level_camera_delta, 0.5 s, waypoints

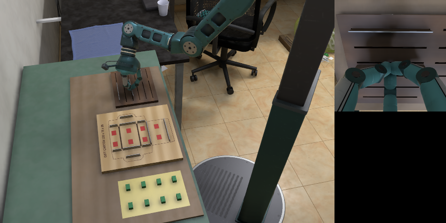R -160 962 1097, 0 100 0, 31 0 95, 0, tips 0 -5 153, 6 3 152, -9 5 152. Base. Camera 1016, 0 71 70, 100 0 0

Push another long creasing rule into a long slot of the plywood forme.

R511478441500500500521t500523485i476486480m525485481 B500500500
